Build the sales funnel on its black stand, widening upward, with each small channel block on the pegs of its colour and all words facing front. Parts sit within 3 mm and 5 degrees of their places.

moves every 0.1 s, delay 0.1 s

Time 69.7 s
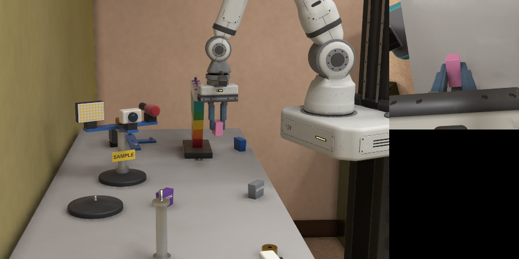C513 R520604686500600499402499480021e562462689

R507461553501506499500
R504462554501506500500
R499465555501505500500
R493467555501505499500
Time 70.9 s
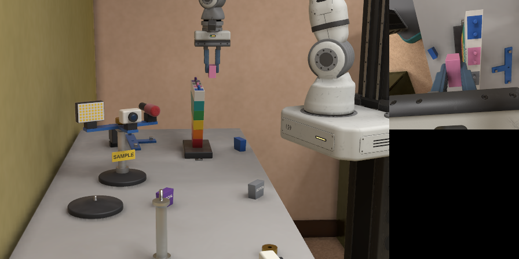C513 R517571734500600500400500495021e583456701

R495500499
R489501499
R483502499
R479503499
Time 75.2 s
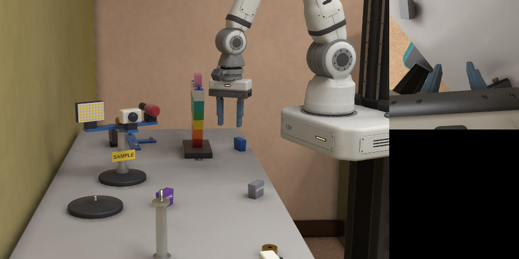C513 R529601662500600501408500540044e571460680

R523533447499511500500
R523532446499509500500
R521528448499507500500
R518524454499505500500
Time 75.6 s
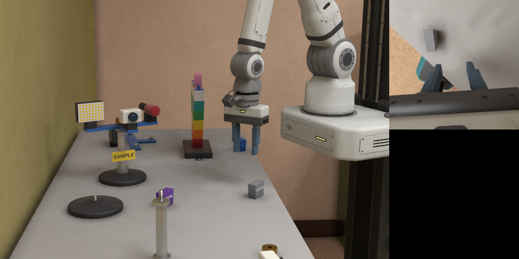C513 R539615640500600501415500553044e563467662

R513517466
R508511479
R504505490
hold
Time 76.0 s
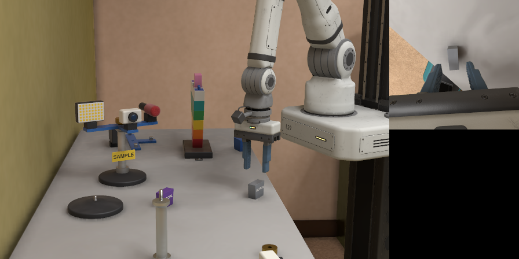C513 R544621628500600500417500556044e562473648

hold
hold
R500506500
R500512501500501500500
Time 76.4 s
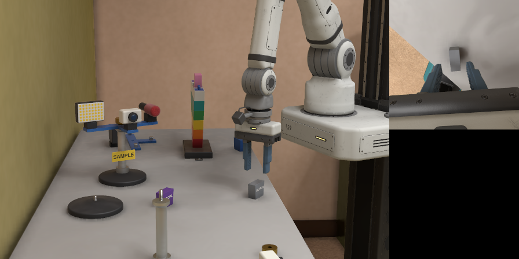C513 R544621627500600500417500556044e562473648

R500519501
R500523501
R500523501
R500519500500500500460
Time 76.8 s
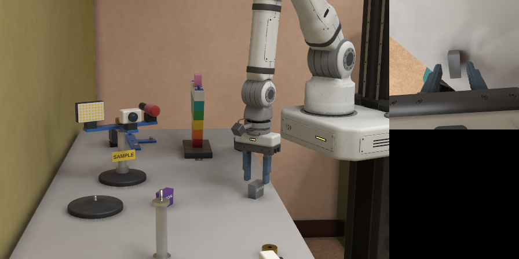C513 R544630628500600500418500557044e557479643

R500514500500500500460
R501509500500500500460
R500504500500500500460
hold
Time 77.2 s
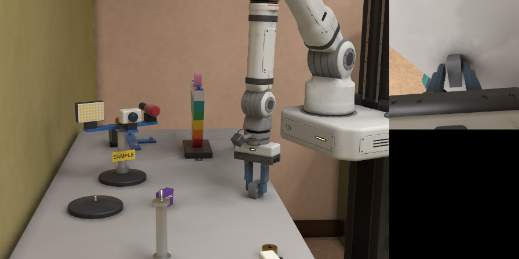C513 R544635627500600500418500557027e553484639

hold
hold
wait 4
R500493500
R500486501
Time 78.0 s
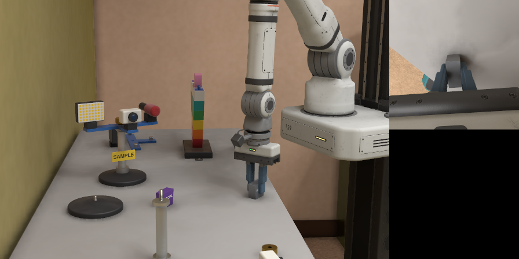C513 R544635628500600500418500557021e553485638

R499482504
R496482510
R491480522
R485477534
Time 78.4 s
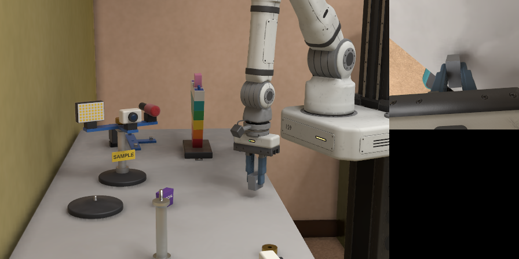C513 R543629629500600500418500557021e556479644

R482473546500498500500
R481470553500496501500
R482470557500493500500
R483471557501490500500
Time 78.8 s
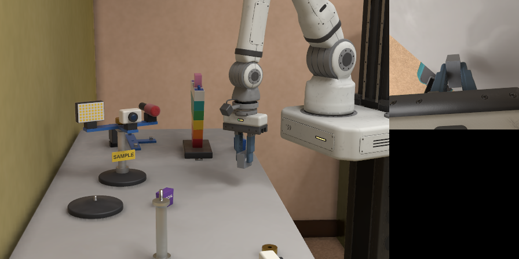C513 R536618647500600499416500554021e557469662

R484471557501489500500
R486472558501488500500
R488472559501487500500
R489472559501487500500
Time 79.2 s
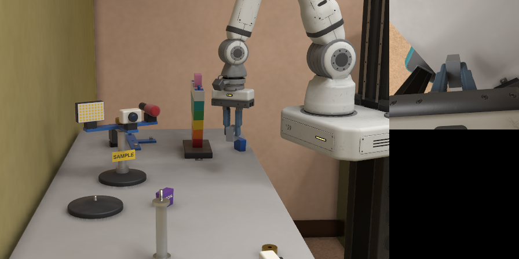C513 R530607668500600499410501543021e565462682

R490473559501487501500
R492473559501487501500
R494474560501487500500
R495474560501488499500
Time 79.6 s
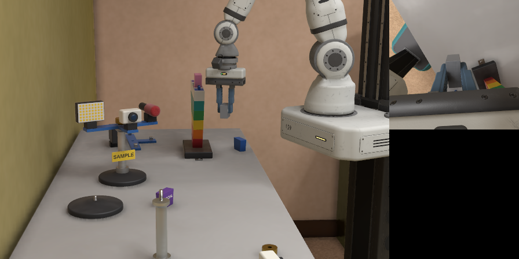C513 R525594696499600499403500523021e576457693

R496475561501488500500
R497475561501488500500
R497475562501489500500
R495476561501490500500
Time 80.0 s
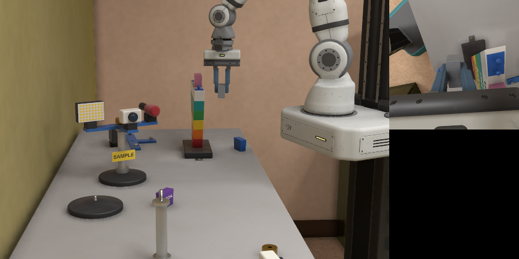C513 R524583721500600499400500506021e583456699

R488477555501493499500
R482479546501496499500
R482485531
R487491518501499500500
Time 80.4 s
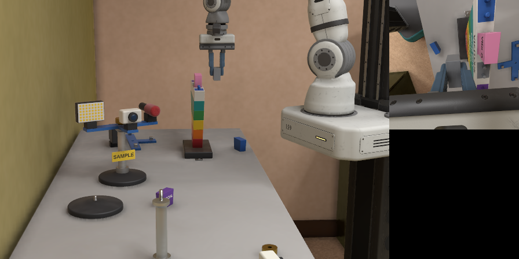C513 R521575741500600499400500496021e581457705

R493496508
hold
hold
hold
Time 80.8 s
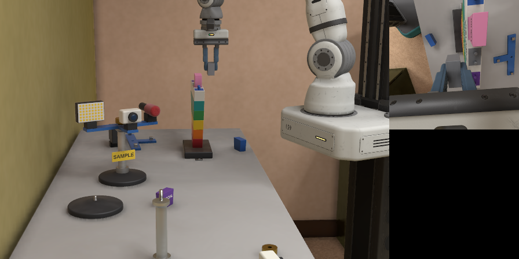C513 R516572748500600500400500494021e579458707

R495500499
R489501499
R483502499
R479504499
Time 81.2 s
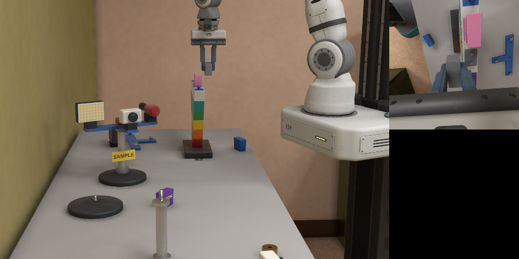C513 R513572748500600500400500494021e577458708

R480505499
R484505499
R490505500
R495505500500500501500
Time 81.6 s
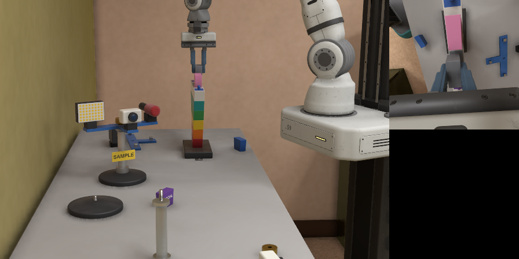C513 R505574748501600500400501494021e571461710

R498506500
R500506500
R500507500
R500508500
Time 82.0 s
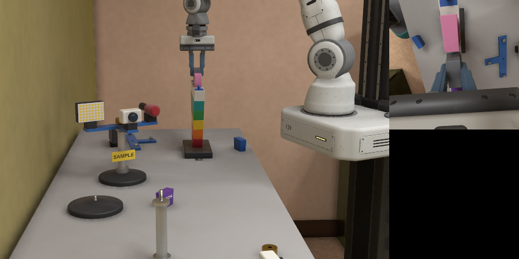C513 R504576748500600500400500494021e569462711

R500507500
R501505500
hold
R500501499
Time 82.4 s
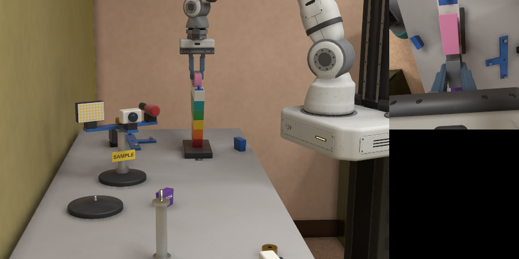C513 R505579748500600500400500494021e568462711

hold
R500501500
R500501500499500500517
hold
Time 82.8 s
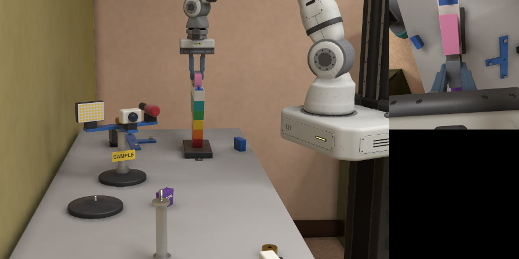C513 R505579748500600500400500494021e568462711

hold
hold
hold
hold
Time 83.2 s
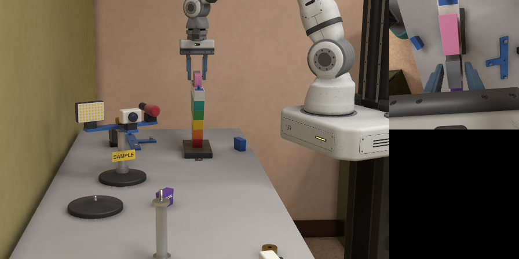C513 R505579748500600499400500494038e568462712

hold
R500500500
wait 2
R500493500
R501486500
R504477500
R510474501500499500506
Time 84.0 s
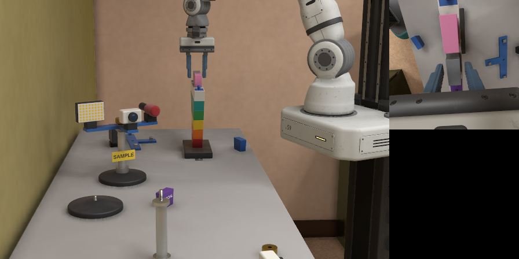C513 R505576748500600499400500494038e569462711

R522477501500498500500
R536487499500497499500
R544503497500494499500
R546520496500492500500
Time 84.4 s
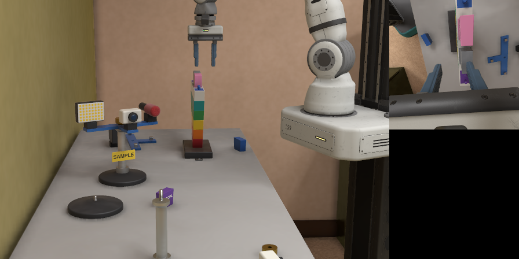C513 R513568748500600499400500492044e579458706

R541536496500490500500
R535547496500489500500
R528554497500489499500
R522557498500489499500
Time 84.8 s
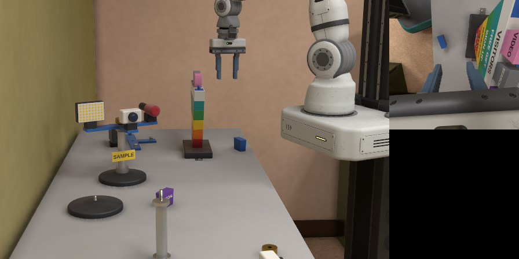C513 R531581746499600499402499478044e583457706

R517558500500490500500
R513558501500491500500
R511553501501493500500
R508546501501496500500
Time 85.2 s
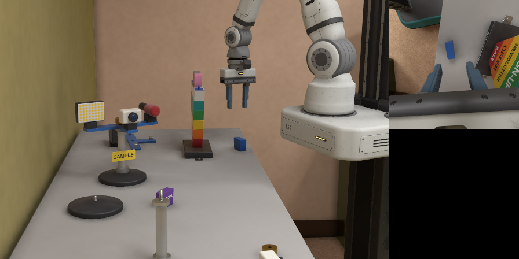C513 R538603746500600499406500465044e570464720

R505533501
R503520501
R502509500
hold
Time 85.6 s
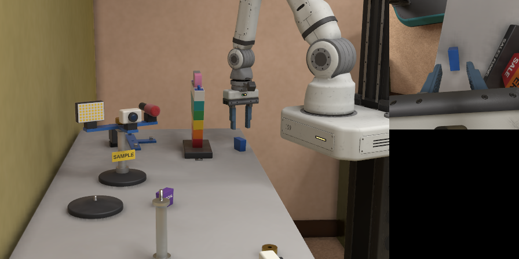C513 R541621746500600500408500461044e560472730

R500500500
hold
hold
R499505501
R499511502500499500500
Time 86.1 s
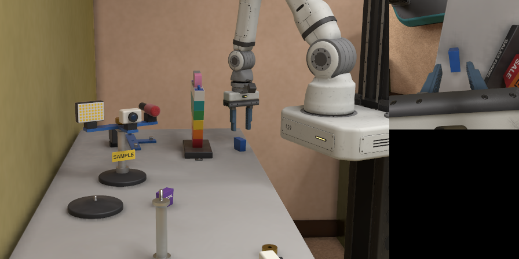C513 R541622746500600500408500461044e559473731

R499519502
R499523501
R499522501
R499519501500500500460
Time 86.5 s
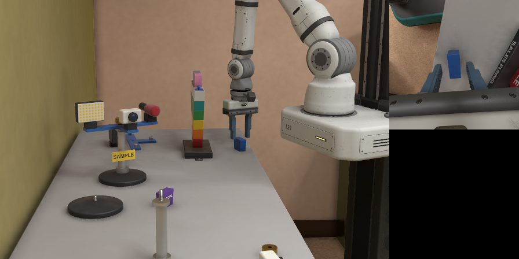C513 R541630747500600500408500460044e554478736

R500514501500500500460
R501509500500500500460
R500504500500500500466
hold
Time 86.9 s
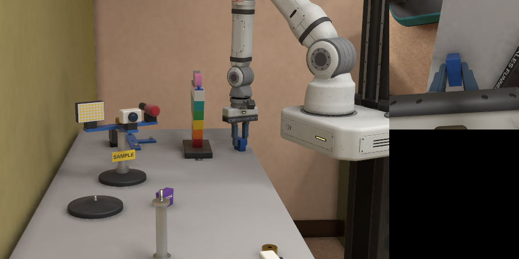C513 R541635747500600500408500460022e550484740

hold
hold
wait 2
R500494499
R500486499
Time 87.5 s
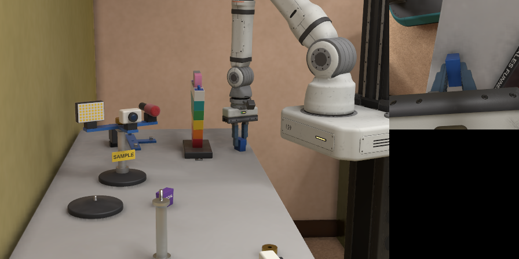C513 R541635747501600500408500460021e550484740

R499478497
R497472494500501500500
R492462488500503500500
R489453483500506500500
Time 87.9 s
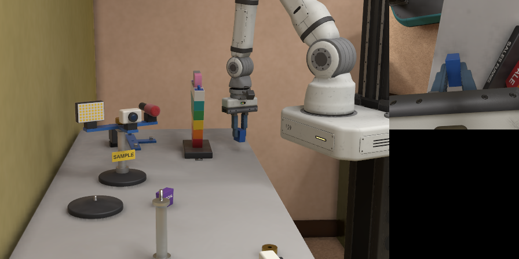C513 R540625745500600500408500461021e555477734

R487447478500509500500
R485446476500511500500
R483446475499512500500
R481447474499512500500
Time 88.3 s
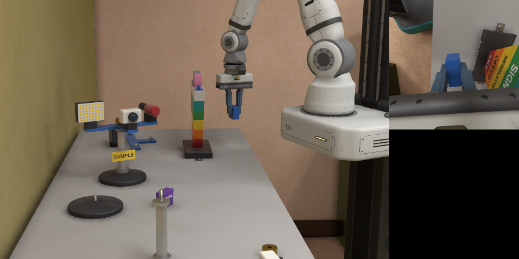C513 R534603736500600501404500474021e568463715

R478449472499512500500
R474452471500511500500
R472457474500509500500
R474463479499506500500
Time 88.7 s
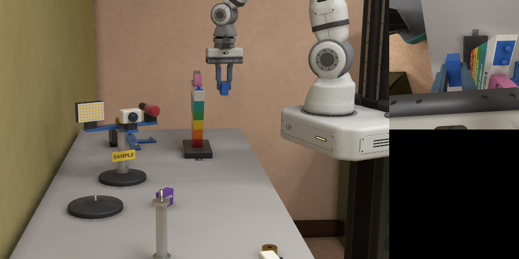C513 R525582724500600501401500490021e583456700

R481474486499503500500
R488483492
hold
R498497499
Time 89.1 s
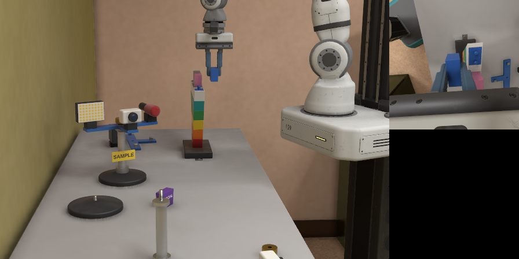C513 R517571719500600500400500494021e587455696

R500500500
hold
hold
R496500500
R490501499500501500500
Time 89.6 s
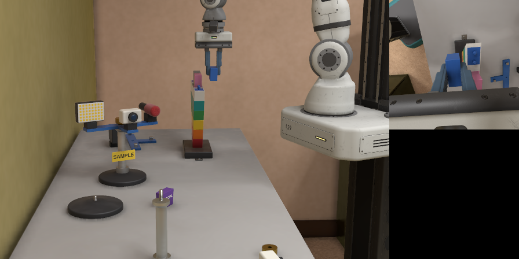C513 R517571719500600500400500494021e587455696

R483503499
R479504499
R480505499
R484505499
